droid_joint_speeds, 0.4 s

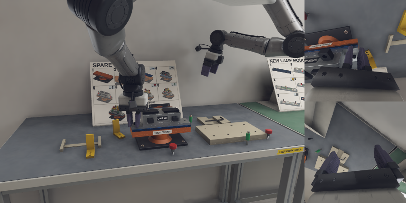R joints -40 0 0 140 -1 -87 0, 189 -233 209, 23 0 -97, 0 -100 0, 94. L joints 22 58 -83 110 34 -59 5, 249 296 89, 0 0 -100, 88 47 0, 15. Torso joints 652. Base. Camera -242 880 392, 55 -78 -28, -82 -58 0

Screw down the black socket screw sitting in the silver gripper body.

[0.00, 0.00, 0.00, 0.00, 0.00, 0.00, 0.00, 0.00, -0.02, -0.01, 0.03, 0.00, 0.00, -0.02, 0.12, 0.99, 0.000, 0.000, 0.000, 0.000]
